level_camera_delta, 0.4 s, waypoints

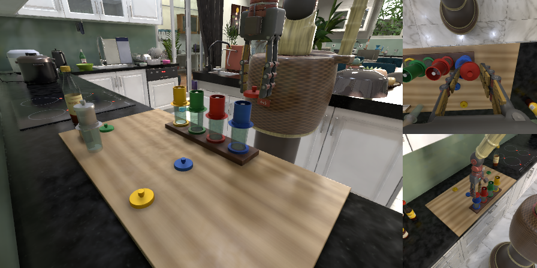R 145 112 531, 1 100 -1, 69 -1 -72, 54. Camera 341, 0 43 90, 100 -1 0

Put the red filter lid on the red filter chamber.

R427504559501500501491
